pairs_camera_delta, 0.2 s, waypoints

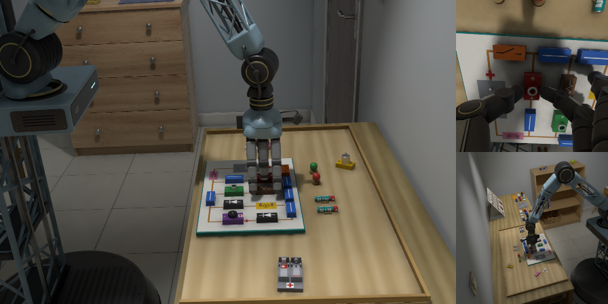R 95 45 1392, 6 90 43, -3 43 -90, 25, tips 0 -26 173, 30 96 176, 0 23 177, -30 95 176. Base. Camera 708, -6 -90 -43

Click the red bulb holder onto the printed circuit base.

position x=+0 y=-6 z=-3 rotation rx=-0.1 ry=-0.1 rz=+0.0 grip=+2 thumb thumb_x=+0 thumb_y=-1 thumb_z=+2 index index_x=+0 index_y=+14 index_z=-8 middle middle_x=+0 middle_y=+3 middle_z=+1 ring ring_x=+0 ring_y=+14 ring_z=-7 | base forward=+0 left=+0 turn_left=+0.0
